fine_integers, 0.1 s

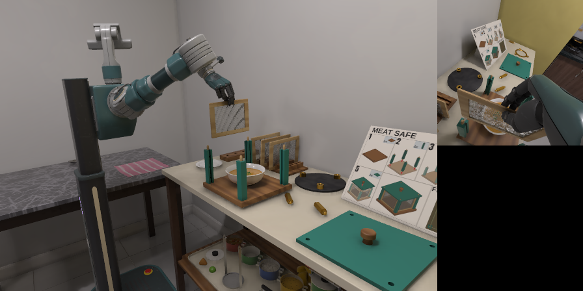R 458 -267 368, 32 -6 -95, -2 -100 5, 1, tips 15 38 124, 24 54 126, 6 55 125, -10 42 56, -22 42 51. Base. Camera -255 -1238 476, 54 81 -24, 82 -56 -5
45788,-26694,36818,30467,-142,4986,89,1497,3827,12384,2431,5376,12576,580,5456,12510,-993,4217,5627,-2163,4151,5116,0,0,0

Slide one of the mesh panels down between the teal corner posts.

44787,-26127,36036,30535,-197,4846,0,1705,5477,11724,2166,4506,12163,537,4664,12115,-1043,4169,5675,-2098,4071,5180,0,-2,-1
